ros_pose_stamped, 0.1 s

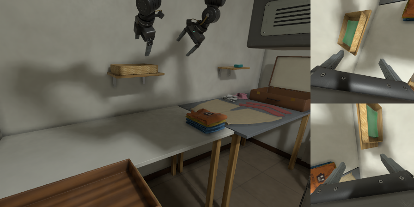R 581 -131 1277, 74 4 -67, 67 -2 74, 105. L 616 143 1278, 65 -33 -68, -71 3 -70, 105. Base. Camera -45 649 1234, 71 -64 -29, -67 -75 0
right_pose: {position: {x: 0.5813, y: -0.1309, z: 1.2768}, orientation: {x: 0.648, y: 0.645, z: 0.302, w: 0.269}}
right_gripper: {position: 0.1045}
left_pose: {position: {x: 0.6159, y: 0.1430, z: 1.2777}, orientation: {x: -0.589, y: 0.702, z: -0.369, w: 0.156}}
left_gripper: {position: 0.1053}
base: {forward: 0.0000, left: 0.0000, turn_left: 0.000}

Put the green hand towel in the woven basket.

right_pose: {position: {x: 0.5849, y: -0.1307, z: 1.2748}, orientation: {x: 0.649, y: 0.646, z: 0.301, w: 0.267}}
left_pose: {position: {x: 0.6195, y: 0.1432, z: 1.2756}, orientation: {x: -0.590, y: 0.702, z: -0.367, w: 0.155}}
base: {forward: 0.0002, left: 0.0000, turn_left: 0.000}
